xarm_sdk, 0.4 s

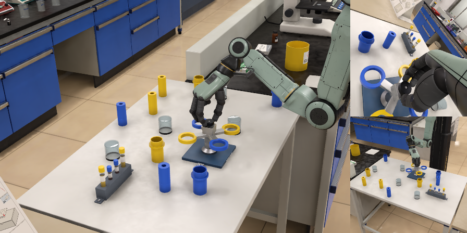R 465 198 970, 0 0 -100, 35 94 0, 27, tips 15 34 148, 32 81 150, 8 80 149, -13 50 69. Base. Camera -586 1249 1755, 68 -58 -46, -66 -75 -3
arm.set_servo_cartesian([464.6, 198.3, 970.0, -179.9, -0.1, 159.8])
arm.set_gripper_position(203)
arm.move_thumb(15.1, 34.2, 148.0)
arm.move_index(32.3, 81.5, 150.0)
arm.move_middle(7.9, 80.0, 149.2)
arm.move_ring(-13.4, 49.8, 68.9)
base.move(0.0, 0.0, 0.0)

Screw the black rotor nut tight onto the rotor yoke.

arm.set_servo_cartesian([464.8, 197.8, 983.2, -179.8, -0.1, 159.7])
arm.set_gripper_position(380)
arm.move_thumb(18.0, 20.4, 148.6)
arm.move_index(30.8, 95.9, 149.2)
arm.move_middle(8.0, 92.6, 149.3)
arm.move_ring(-13.4, 48.9, 76.0)
base.move(0.1, 0.0, 0.0)
